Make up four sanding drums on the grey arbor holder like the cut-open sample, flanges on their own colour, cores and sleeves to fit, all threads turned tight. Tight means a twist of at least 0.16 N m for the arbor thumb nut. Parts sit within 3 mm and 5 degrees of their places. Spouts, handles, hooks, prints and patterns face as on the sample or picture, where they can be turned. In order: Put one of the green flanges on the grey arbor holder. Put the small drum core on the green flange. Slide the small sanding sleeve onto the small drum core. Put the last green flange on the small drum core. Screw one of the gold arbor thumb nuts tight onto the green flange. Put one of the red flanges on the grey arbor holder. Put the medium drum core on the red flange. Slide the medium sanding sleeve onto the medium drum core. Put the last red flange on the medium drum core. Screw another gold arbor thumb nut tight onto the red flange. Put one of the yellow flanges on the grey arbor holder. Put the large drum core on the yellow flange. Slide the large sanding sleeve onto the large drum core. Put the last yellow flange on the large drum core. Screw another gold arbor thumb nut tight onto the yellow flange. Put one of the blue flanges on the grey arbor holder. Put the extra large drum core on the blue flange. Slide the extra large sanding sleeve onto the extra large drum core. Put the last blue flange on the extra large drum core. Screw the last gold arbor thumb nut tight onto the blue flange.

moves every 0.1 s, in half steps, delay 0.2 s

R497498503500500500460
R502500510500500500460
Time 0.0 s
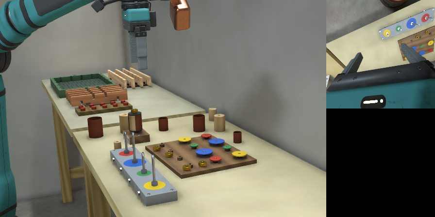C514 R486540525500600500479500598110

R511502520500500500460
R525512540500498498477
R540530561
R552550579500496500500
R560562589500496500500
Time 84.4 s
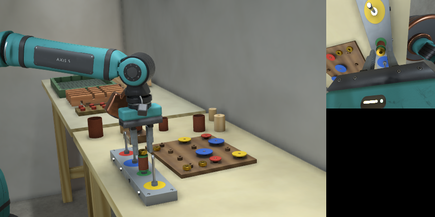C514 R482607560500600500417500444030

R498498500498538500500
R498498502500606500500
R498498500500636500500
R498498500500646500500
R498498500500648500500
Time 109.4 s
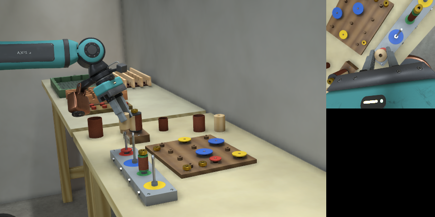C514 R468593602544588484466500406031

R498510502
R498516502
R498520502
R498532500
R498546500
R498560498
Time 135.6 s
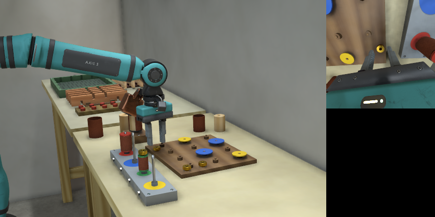C514 R489621618500600500415500447037

hold
R498502500
R498498500500500500463
hold
hold
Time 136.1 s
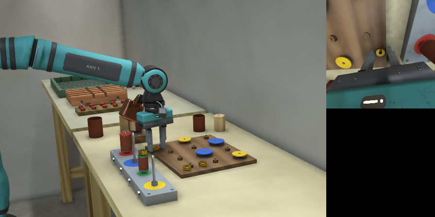C514 R489624618500600500415500447037

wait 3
R500494498
R500490500
R500484500
R498478500
R498470498
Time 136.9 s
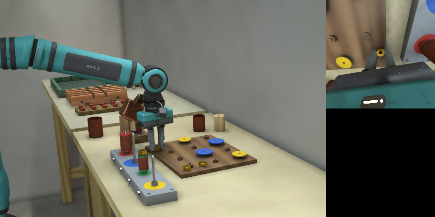C514 R489623618500600500415500447022

R495462497
R493456497
R491450496
R486446493
R481444488
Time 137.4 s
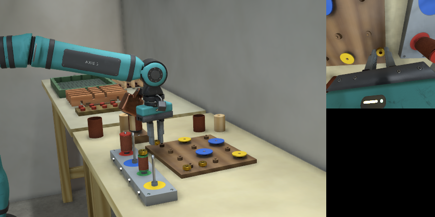C514 R489617618500600500415500447022

R474446485
R470450482500498500500
R463454479500484500500
R458458476500468500500
R453466473500456500500
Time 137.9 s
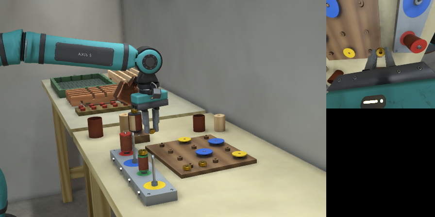C514 R484607615500600500416500446022

R453472471498452500500
R453478471498450500500
R453482471498450500500
R453484473500450500500
R458488476500450500500
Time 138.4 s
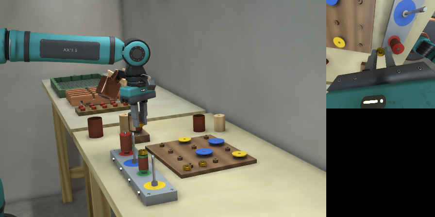C514 R475600609500600500437500423022

R463490479500450500500
R470494482500450500500
R474500485500450500500
R479504488500452500500
R486506491498456500500
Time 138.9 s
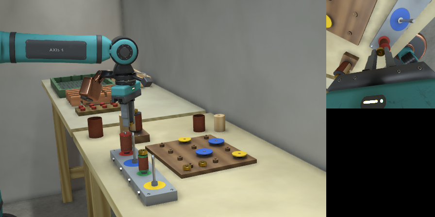C514 R468599605500600500469500405022

R491506496498462500500
hold
R498500500500488500500
R498498498
hold
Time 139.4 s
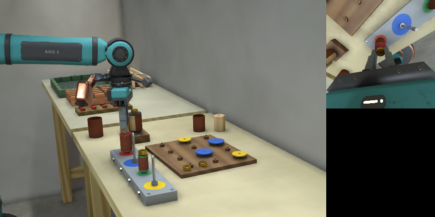C514 R465600604500600500495500400022

hold
R498498500
R498500500
R500506502
R500510500
R500512500
